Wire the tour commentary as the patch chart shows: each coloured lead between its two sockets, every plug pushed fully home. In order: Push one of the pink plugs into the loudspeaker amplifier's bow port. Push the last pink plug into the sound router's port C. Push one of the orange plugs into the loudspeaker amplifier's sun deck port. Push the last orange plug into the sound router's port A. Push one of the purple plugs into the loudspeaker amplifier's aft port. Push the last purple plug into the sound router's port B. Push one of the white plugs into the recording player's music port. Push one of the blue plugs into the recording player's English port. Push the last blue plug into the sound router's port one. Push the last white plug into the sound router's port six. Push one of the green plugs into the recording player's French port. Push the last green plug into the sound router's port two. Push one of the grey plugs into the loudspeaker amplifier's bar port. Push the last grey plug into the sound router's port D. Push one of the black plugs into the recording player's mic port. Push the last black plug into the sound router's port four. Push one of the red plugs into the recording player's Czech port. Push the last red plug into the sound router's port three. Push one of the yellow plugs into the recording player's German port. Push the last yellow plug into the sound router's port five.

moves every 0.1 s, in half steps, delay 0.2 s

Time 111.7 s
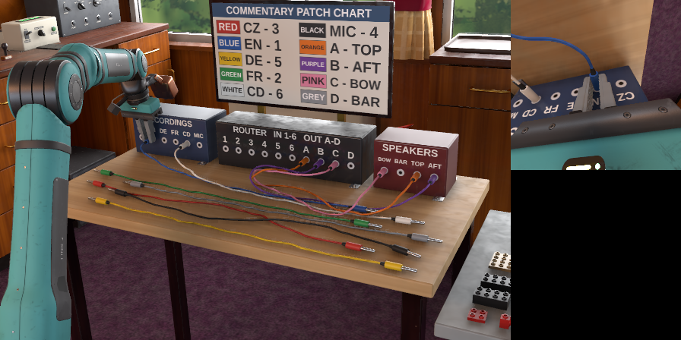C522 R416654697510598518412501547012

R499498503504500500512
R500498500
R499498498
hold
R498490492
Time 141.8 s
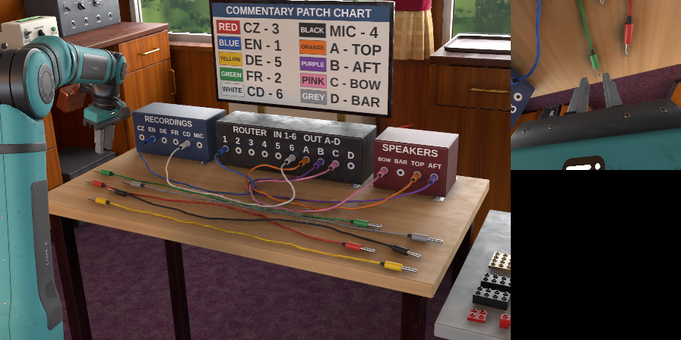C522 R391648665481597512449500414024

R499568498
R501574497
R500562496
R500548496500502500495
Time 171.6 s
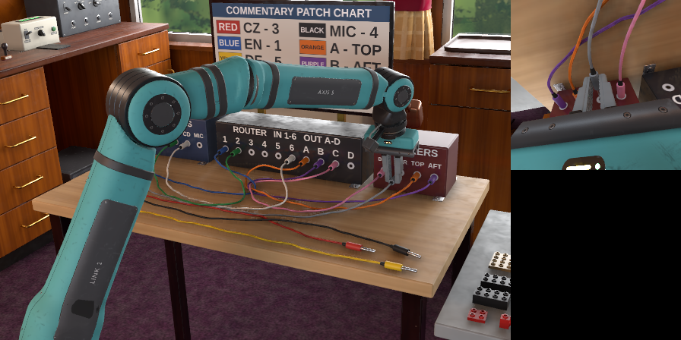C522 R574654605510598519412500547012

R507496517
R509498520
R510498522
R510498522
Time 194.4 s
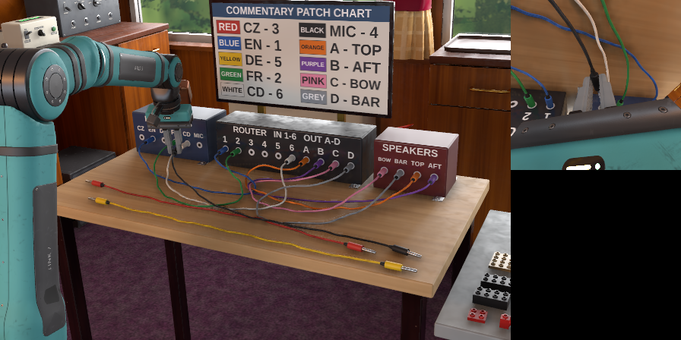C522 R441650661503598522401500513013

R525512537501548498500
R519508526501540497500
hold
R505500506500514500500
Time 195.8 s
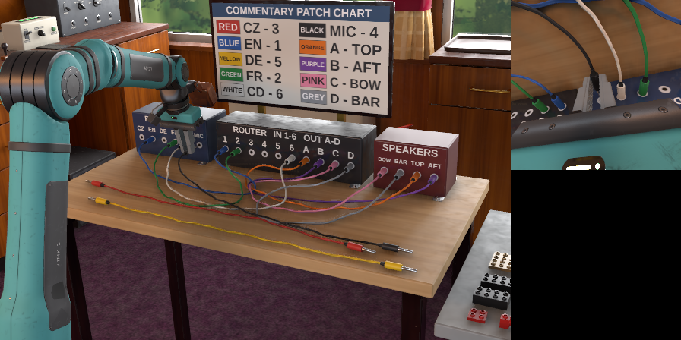C522 R447654671510598519412500547013

R510494515
R509496518
R510498519
R510498519
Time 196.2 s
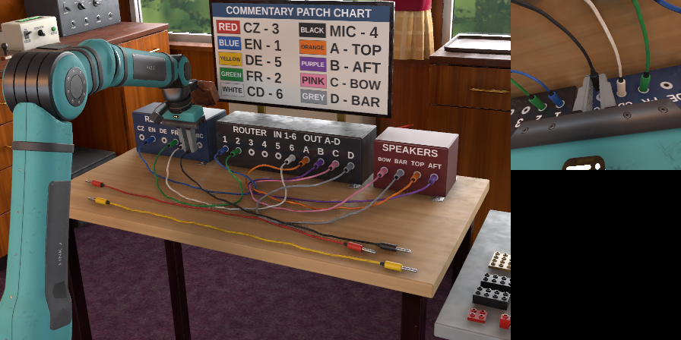C522 R449654673510598519412500547013

R512498523
R511498521
R511498521
R512498523
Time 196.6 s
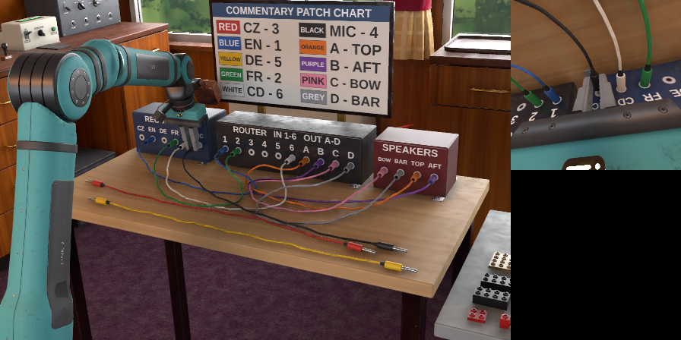C522 R450654676510598519412500547013

hold
hold
hold
hold
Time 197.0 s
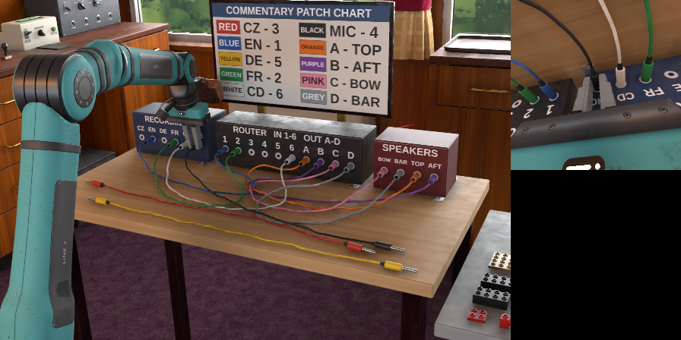C522 R451654678510598518412500547013

R502498504
R500498500504500498511
hold
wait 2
R498492492
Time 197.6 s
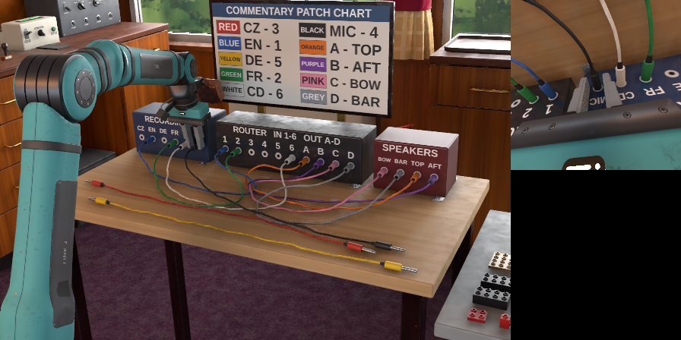C522 R452654679510598519412500547024

R492480481
R487466462
R492446430500510500500
R506436400500520500500
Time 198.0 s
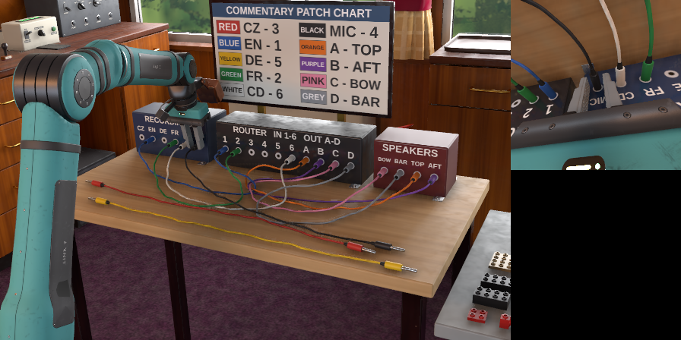C522 R451653678511598519412500547024

R536444381500534500500
R565460373500542500500
R588478373500548500500
R604488377500550500500
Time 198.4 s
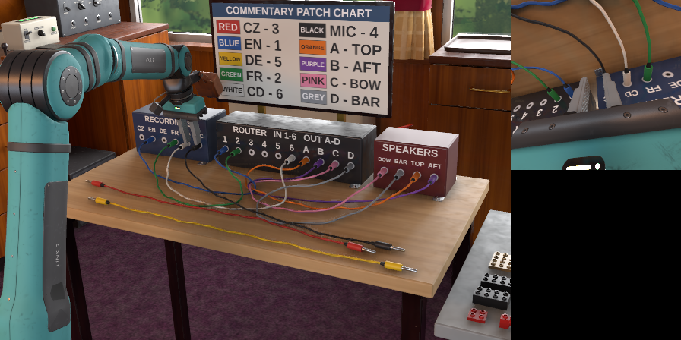C522 R453645664513597518417500556024

R609494377500550500500
R612496379500550500500
R611498379499550499500
R612498380498550499500
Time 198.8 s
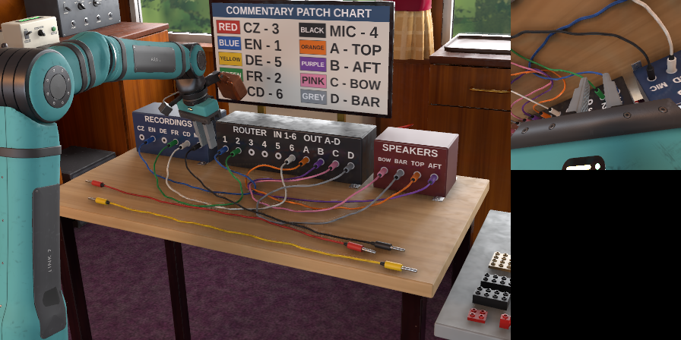C522 R467643646516597515434499575024

R612498379498550499500
R613498380498550499500
R613496379498550499500
R612498380498550499500
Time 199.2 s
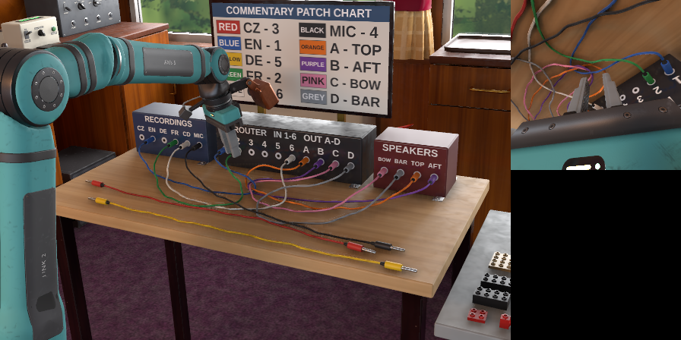C522 R484643628519598510455499590024

R613498378499550497500
R610498379499550498500
R611496378499550498500
R610496379498550498500
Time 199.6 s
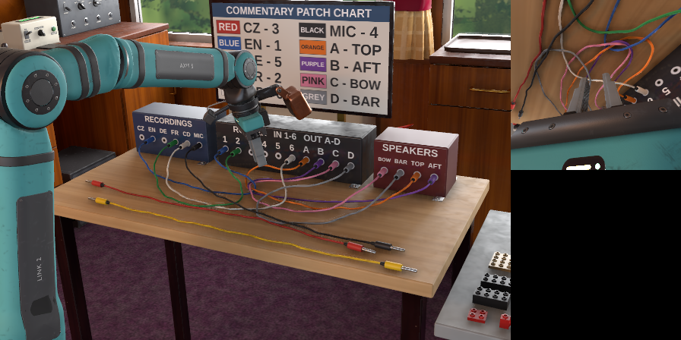C522 R499643612521598505477500597024

R611498379498550500500
R611498380498550498500
R611498379498550498500
R611498379500552498500
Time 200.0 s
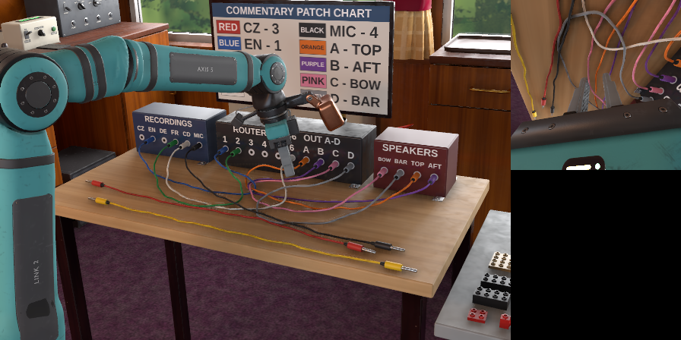C522 R517643592522598499506500600024

R610500379500552498500
R610506379500552500500
R608512380498550501500
R605518383497550499500
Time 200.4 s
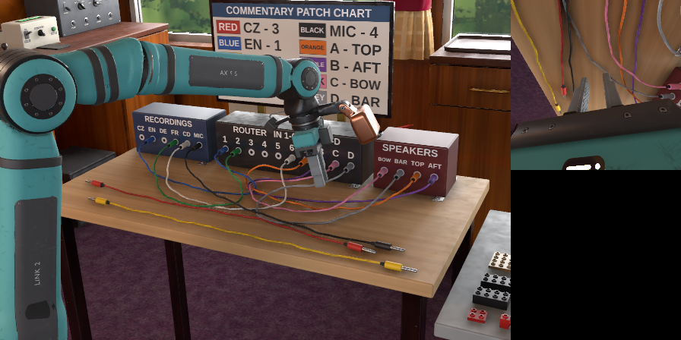C522 R534643574521598494532499595024

R596518393497550499500
R582520408497548499500
R563516428499544498500
R544510449499536498500
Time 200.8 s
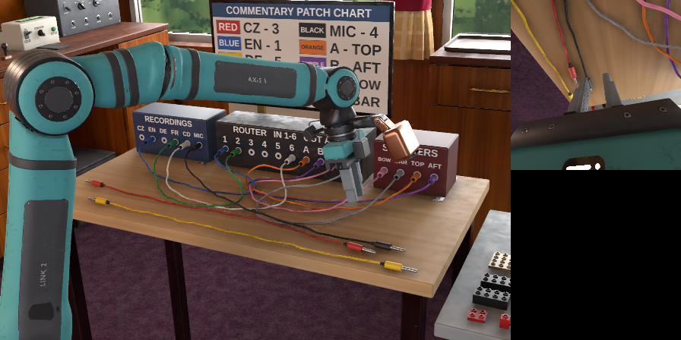C522 R549646557518598488556500583024

R526506469499526498500
hold
hold
hold
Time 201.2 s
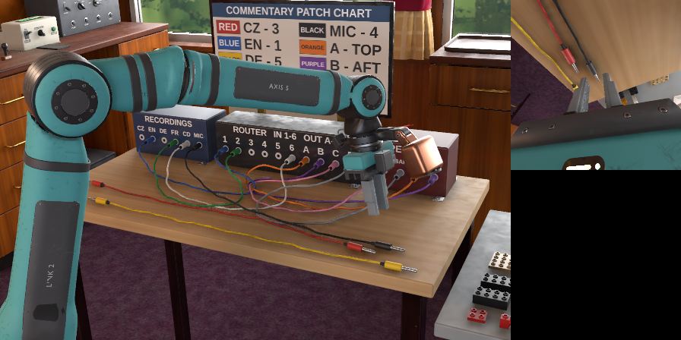C522 R557648549516598485570500571024

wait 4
R496498501
hold
hold
R499520490500486500497
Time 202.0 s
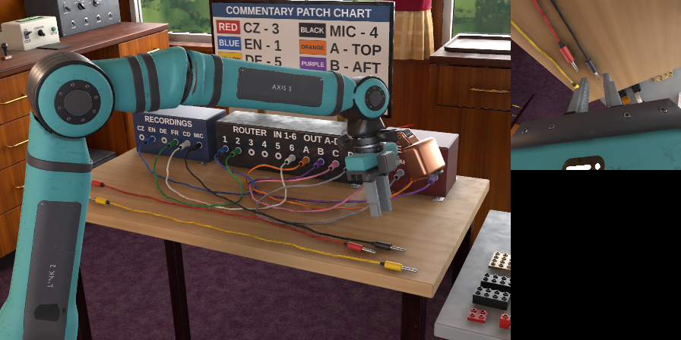C522 R557648549516597484571500570024

R500546480500474500500
R500568477500462500500
R498574480500460500500
R497564490500470500500
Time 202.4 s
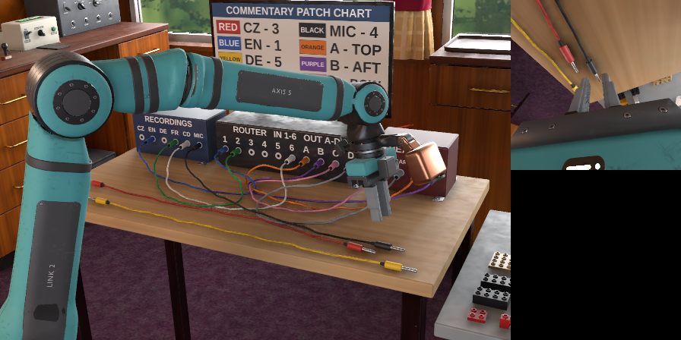C522 R557654547517597485564500577021

R498548494500482500495
R498532497
R499518498
R497512499
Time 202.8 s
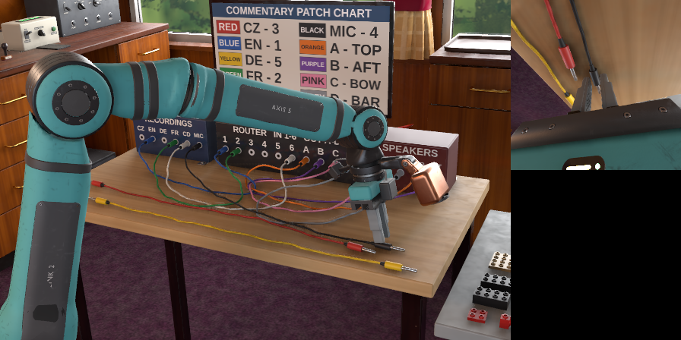C522 R557662546518598488553501585016

R497508499
hold
hold
hold
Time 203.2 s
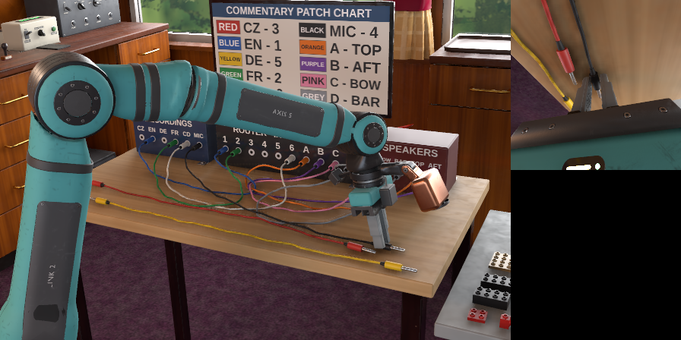C522 R557665546518598488553501585016

R498498501501500497484
hold
hold
R497498499500500500500
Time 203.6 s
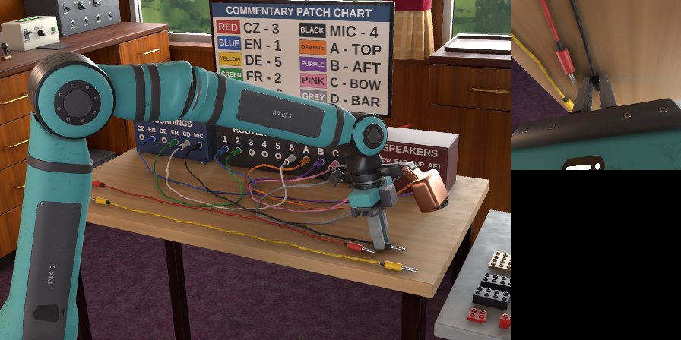C522 R557665546519597488553500585013

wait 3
R490478511
R480456524500498500500
R467420545500488500500
R453396560500476500500
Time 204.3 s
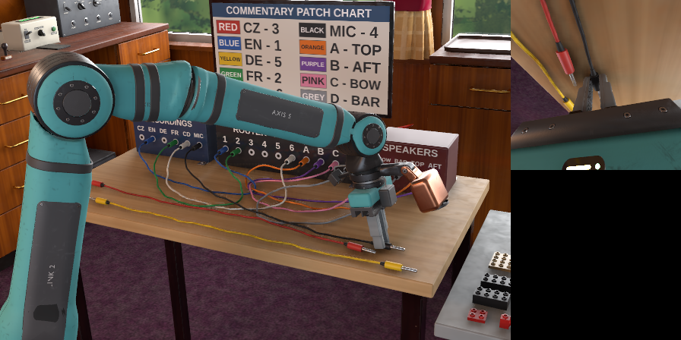C522 R556663547519597488553500585013

R441384576500464500500
R431386585500454500500
R419402597500448500500
R408420605500446500500
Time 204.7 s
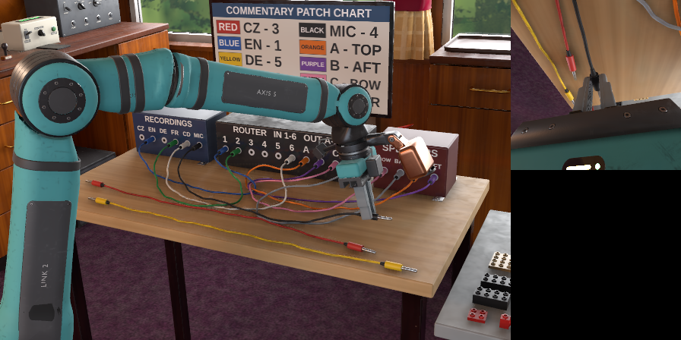C522 R549648557521597491540500592013

R397448612503446501500
R391470617502446501500
R386490616502444502500
R386500617502444500500
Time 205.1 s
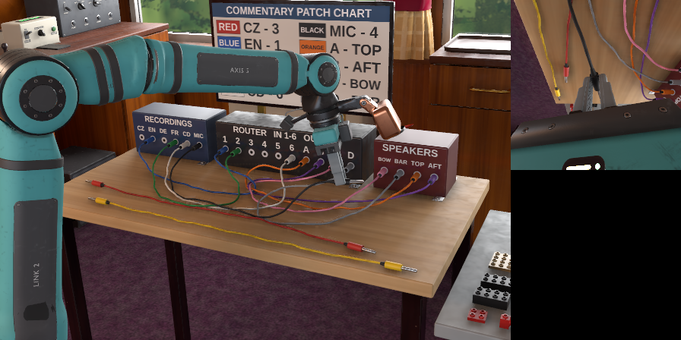C522 R535638573523597497512501599013

R384506616502444500500
R383510617502446500500
R382512617502446502500
R383510618502444502500
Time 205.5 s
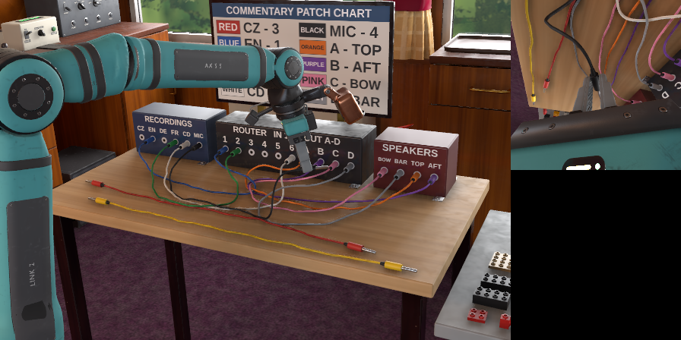C522 R520638588523597502487501599013

R385510618501444502500
R388512619501444503500
R399522625502444501500
R415530632502444501500
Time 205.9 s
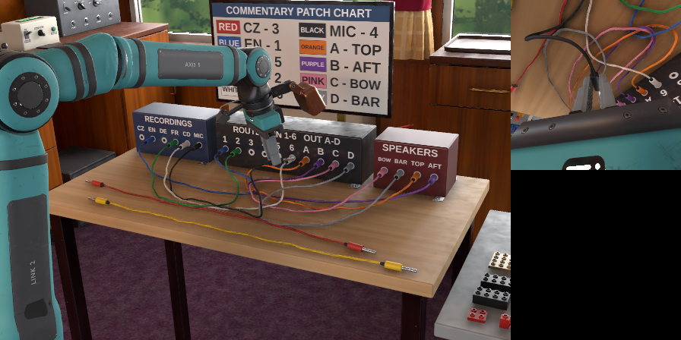C522 R503640606521597509459501591013

R440544641502444501500
R467554642502446501500
R489556630502446501500
R506554613501446501500
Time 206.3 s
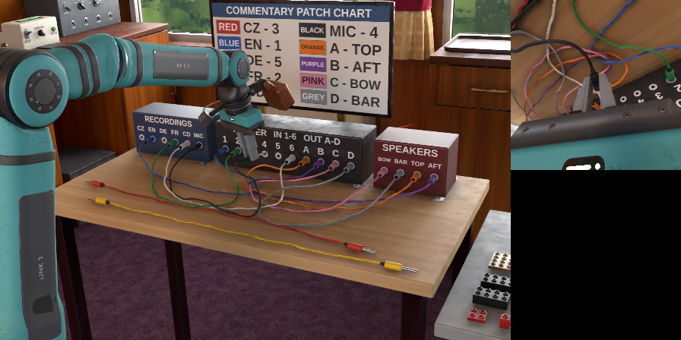C522 R490645629517597515432501573013

R512544584501450501500
R513532558503458500500
R510520532
R505506516503486501500
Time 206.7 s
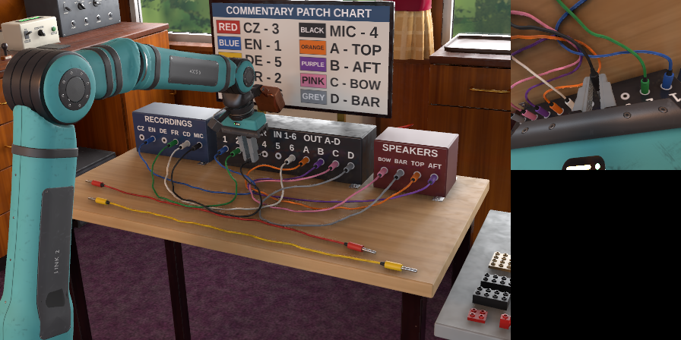C522 R491653644512598518415501552013

hold
hold
hold
R501498497
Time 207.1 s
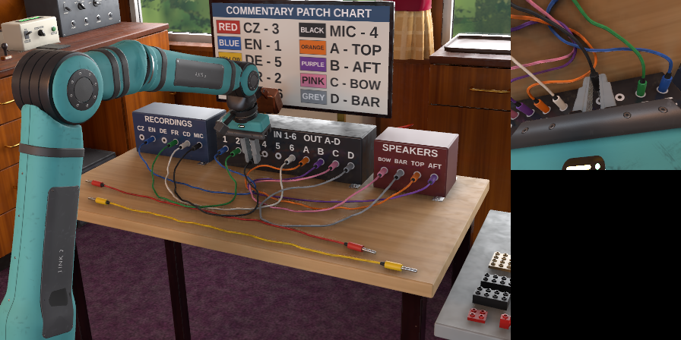C522 R491654646510597520412500547013

hold
hold
R502498495
hold
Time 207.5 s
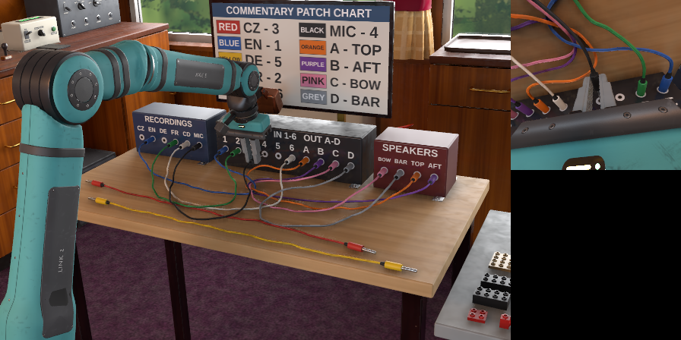C522 R492654646510597520412500547013

R502498495
hold
hold
R504498503
R507498505
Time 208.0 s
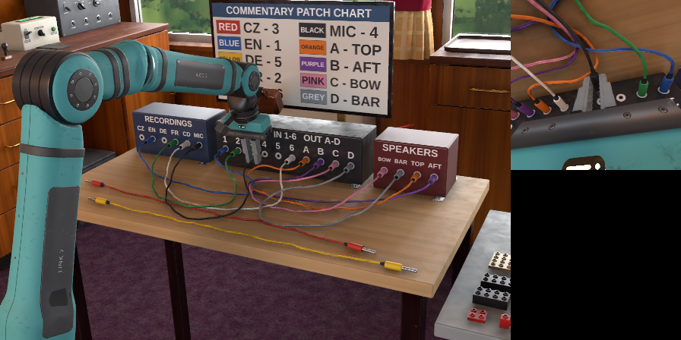C522 R492654646510597520412500547013

R509498509
R508496511
R508496511
R507496514
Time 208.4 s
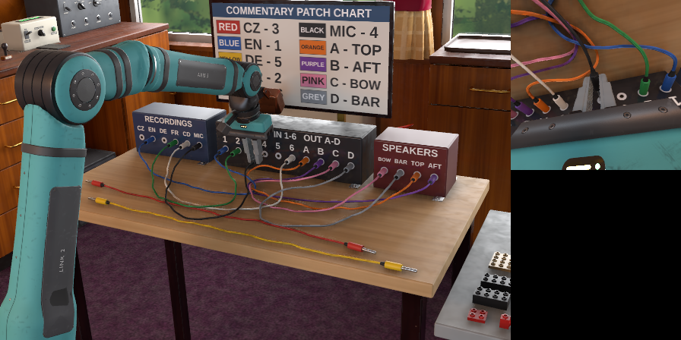C522 R493654647510597520412500547013

R508498516
R510498519
R510498519
R513498520
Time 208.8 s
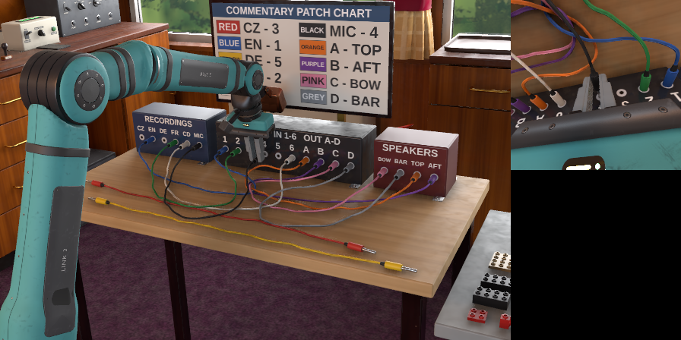C522 R494654649510597520412500547013

R514498522
R513498520
R512498523
R511498521
